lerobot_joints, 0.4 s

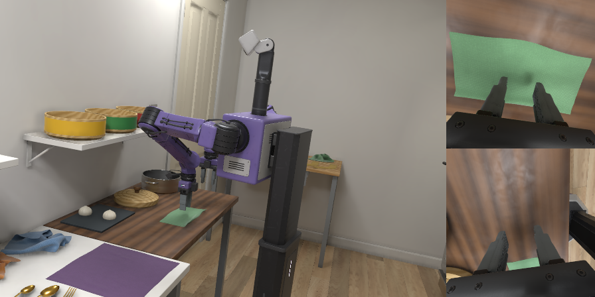R joints 113 65 44 128 -77 -76 -18, 379 -256 906, 0 0 -100, -99 -17 0, 44. L joints 97 11 54 111 -78 -65 -54, 344 4 848, 0 0 -100, 17 -99 0, 44. Torso joints 812. Base. Camera -567 1549 1457, 43 -88 -18, -88 -45 11
{"right_j1.pos": 113.2, "right_j2.pos": 65.3, "right_j3.pos": 43.5, "right_j4.pos": 127.9, "right_j5.pos": -76.6, "right_j6.pos": -76.4, "right_j7.pos": -17.8, "right_grip.pos": 47, "left_j1.pos": 97.5, "left_j2.pos": 11.2, "left_j3.pos": 54.3, "left_j4.pos": 110.8, "left_j5.pos": -77.6, "left_j6.pos": -65.0, "left_j7.pos": -53.8, "left_grip.pos": 47, "t1.pos": 812.5, "forward.pos": 0.0, "left.pos": 0.0, "turn_left.pos": 0.0}

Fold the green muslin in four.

{"right_j1.pos": 113.2, "right_j2.pos": 65.3, "right_j3.pos": 43.5, "right_j4.pos": 127.9, "right_j5.pos": -76.7, "right_j6.pos": -76.4, "right_j7.pos": -17.8, "right_grip.pos": 47, "left_j1.pos": 94.8, "left_j2.pos": 10.2, "left_j3.pos": 52.4, "left_j4.pos": 108.0, "left_j5.pos": -80.3, "left_j6.pos": -62.8, "left_j7.pos": -53.9, "left_grip.pos": 50, "t1.pos": 812.5, "forward.pos": 0.0, "left.pos": 0.0, "turn_left.pos": 0.0}
